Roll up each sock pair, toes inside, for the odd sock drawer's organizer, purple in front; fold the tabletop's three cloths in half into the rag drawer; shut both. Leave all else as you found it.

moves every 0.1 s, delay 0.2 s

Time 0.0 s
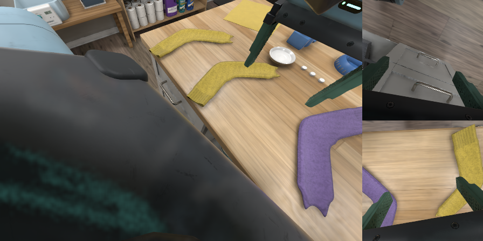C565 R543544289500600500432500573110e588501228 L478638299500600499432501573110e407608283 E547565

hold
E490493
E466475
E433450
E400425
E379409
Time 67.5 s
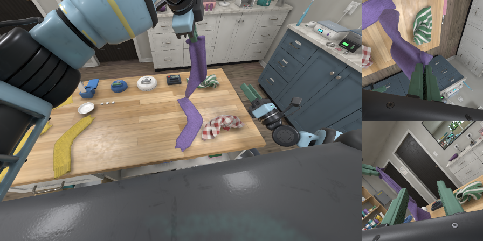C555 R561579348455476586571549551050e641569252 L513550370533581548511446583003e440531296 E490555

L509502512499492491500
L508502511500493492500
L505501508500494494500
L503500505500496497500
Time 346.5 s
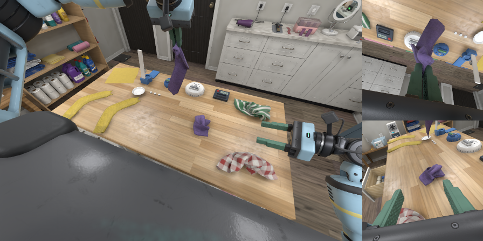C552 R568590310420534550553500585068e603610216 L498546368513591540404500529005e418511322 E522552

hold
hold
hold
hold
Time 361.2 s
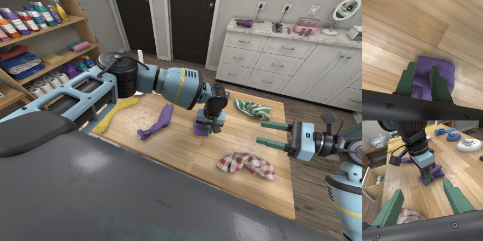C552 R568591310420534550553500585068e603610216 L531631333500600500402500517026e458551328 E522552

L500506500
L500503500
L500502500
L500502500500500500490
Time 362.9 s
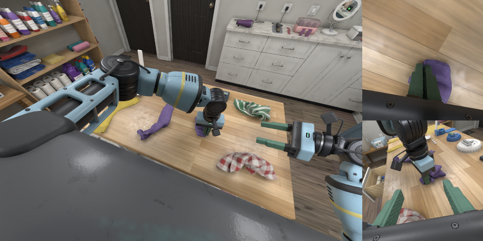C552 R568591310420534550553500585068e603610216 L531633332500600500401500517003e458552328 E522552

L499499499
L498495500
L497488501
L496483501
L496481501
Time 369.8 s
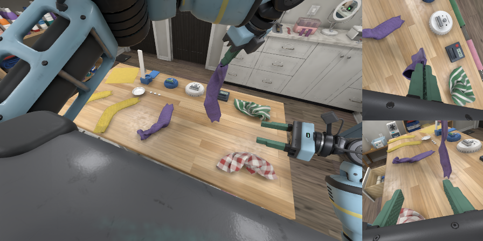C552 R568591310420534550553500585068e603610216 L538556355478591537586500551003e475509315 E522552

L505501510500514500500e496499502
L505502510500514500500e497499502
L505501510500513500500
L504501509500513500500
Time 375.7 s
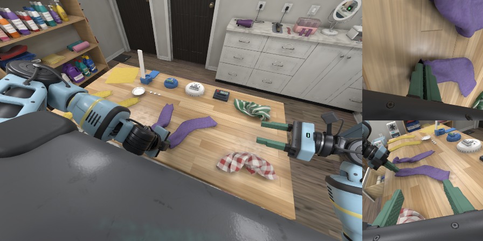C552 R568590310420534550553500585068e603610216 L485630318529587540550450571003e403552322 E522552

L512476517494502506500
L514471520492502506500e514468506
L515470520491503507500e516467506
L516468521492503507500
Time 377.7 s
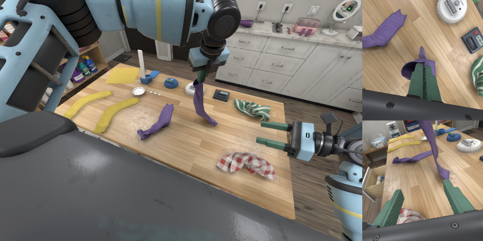C552 R568591310420534550553500585068e603610216 L520572355493595529595497532003e448512324 E522552

L523472511507508502500e524491491
L522476510505507501500e523492491
L521482508504506501500
L519484506503504501500
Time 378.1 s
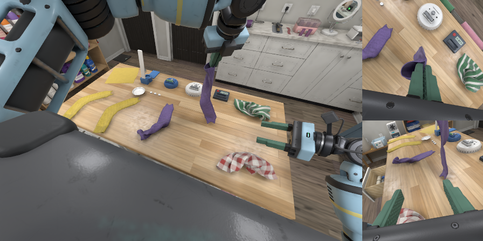C552 R568590310420534550553500585068e603610216 L532558361494592539598498518003e461507320 E522552

L517491504501503501500
L516495503
L514496503500502500500
L510497502
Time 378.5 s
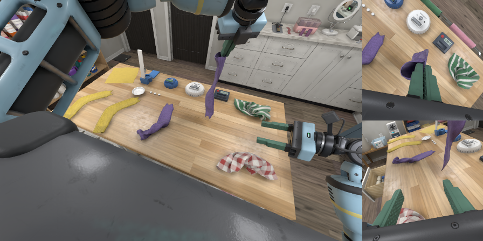C552 R568590310420534550553500585068e603610216 L540552363495591542599499512003e469507316 E522552

L506498501
L503499500
hold
L500500500
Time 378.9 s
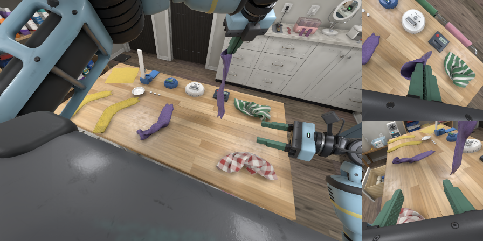C552 R568590310420534550553500585068e603610216 L543551364496591542599499511003e473508315 E522552

hold
hold
hold
hold
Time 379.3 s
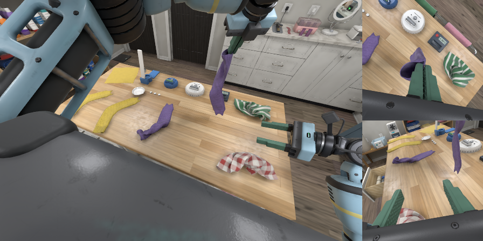C552 R568590310420534550553500585068e603610216 L544551364496591542599499511003e473508315 E522552

L501502501
L502505501
L503509502500501501500
L504511502
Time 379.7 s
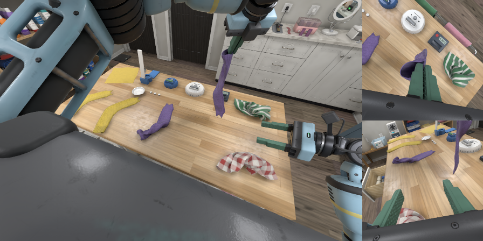C552 R568590310420534550553500585068e603610216 L544551364496591542599499511003e474508315 E522552

L505513503
L505514503
L503513502
L501511500
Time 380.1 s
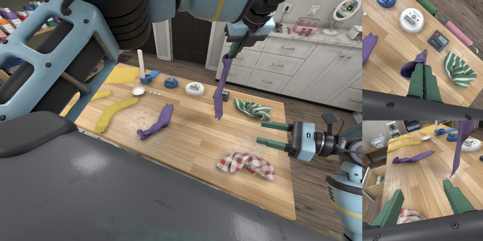C552 R568590310420534550553500585068e603610216 L546556365495591542599500510003e476512315 E522552

L497509497
L493508495
L491506494e488495504
L490506493
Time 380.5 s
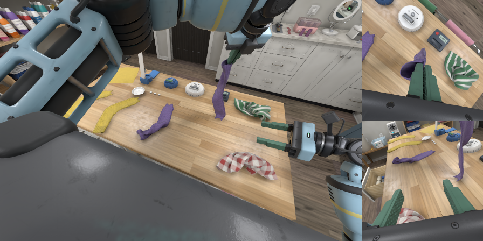C552 R568590310420534550553500585068e603610216 L545561364495591542599500510003e473513317 E522552

L489505491
L488506491
L488504492
L488504492
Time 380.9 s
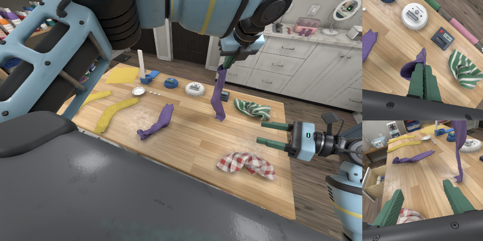C552 R568590310420534550553500585068e603610216 L541564362496591542599500510003e469512319 E522552

L488505492
L487506492499499500500
L487508493
L487511495499498500500
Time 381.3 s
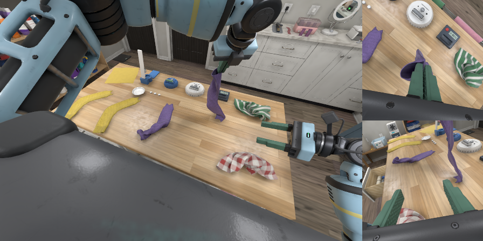C552 R568590310420534550553500585068e603610216 L536566358496591542599500510003e461510321 E522552

L486513496498498500500
L485514496498498500500e488500503
L486514496498497500500
L486514497497496499500
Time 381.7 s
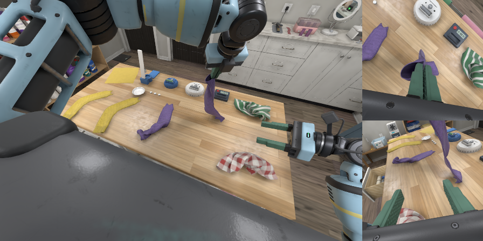C552 R568590310420534550553500585068e603610216 L529571355495591540599500513003e455511323 E522552

L485515496496496499500
L484516496496495499500
L483516496495493499500
L483517495493492498500
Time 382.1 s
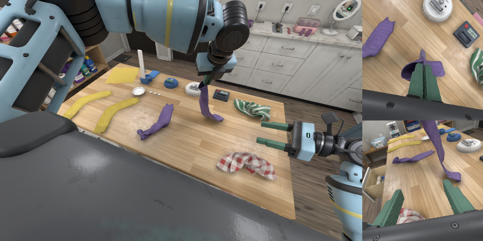C552 R568590310420534550553500585068e603610216 L524576354494593536598500518003e451513324 E522552

L483517494493491497500
L483517494493491497500
L483517493494490497500
L484517493494489496500
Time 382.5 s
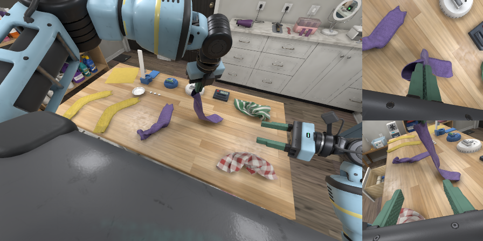C552 R568590310420534550553500585068e603610216 L516584351493596526595498531003e443518327 E522552

L484517492494488495500e480508502
L484517492495488494500e479507501
L484517491496489494500
L485517491496489495500
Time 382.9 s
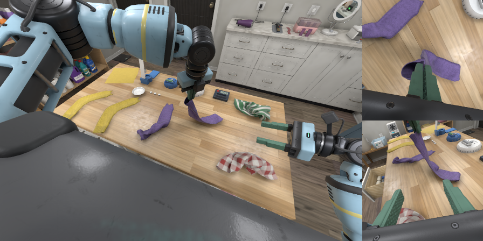C552 R568590310420534550553500585068e603610216 L508592348496599516588496547003e434522328 E522552

L487517489497489494500
L489516488499490494500
L490517487501491494500
L490517487502491494500
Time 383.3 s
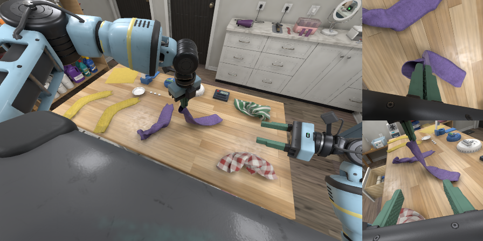C552 R568591310420534550553500585068e603610216 L502599344502599512579491561003e425526328 E522552

L490517487502491495500
L490516487502492495500e486506498
L491516487502492494500e486505497
L491516487503493494500
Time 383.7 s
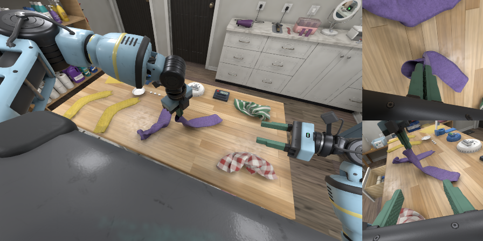C552 R568591310420534550553500585068e603610216 L499606339508599515570484570003e420529327 E522552

L491516487504495495500
L490519487504496496500
L492517488505497495500
L492516488505497495500
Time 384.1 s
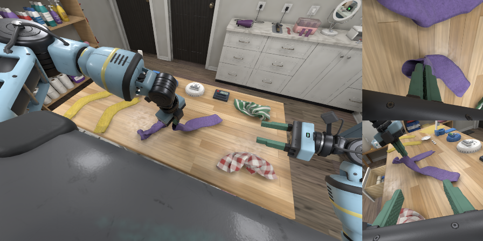C552 R568591310420534550553500585068e603610216 L494614332515597521560474576003e413534326 E522552

L491516487505497495500
L491515487505497496500
L491514488505498496500
L491514488505499496500
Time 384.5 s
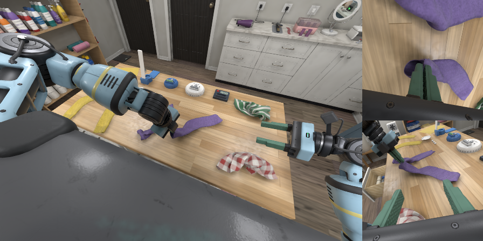C552 R568591310420534550553500585068e603610216 L490621327521593529554464576003e408541325 E522552

L492513488505500497500
L492512488505500497500
L493511489505500497500
L493510490504500497500
